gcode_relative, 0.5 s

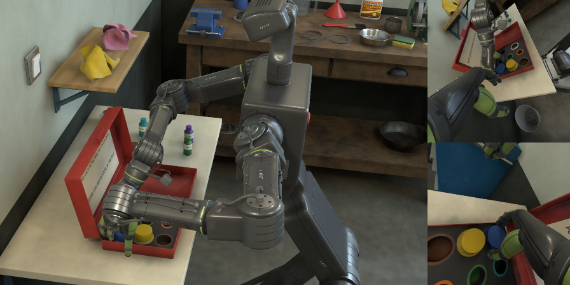R 390 238 891, 1 0 -100, 57 82 0, 67, tips 15 6 125, 24 88 126, 6 88 126, -10 40 63, -22 40 57. L 321 401 1003, 1 1 -100, -35 94 0, 63, tips 15 -8 125, 24 -85 126, 7 -86 126, -10 -40 66, -22 -39 60. Base. Camera -25 1432 1965, 12 -84 -53, -98 -17 5

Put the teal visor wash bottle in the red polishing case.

T1 G91 G1 X0.0 Y-1.0 Z8.2
T1 M100 (ring) 0.1 0.2 1.6
T1 M100 (little) -0.2 -0.1 1.5
T2 G91 G1 X0.0 Y0.0 Z0.0 A0.0 B0.0 C0.0 S62.8
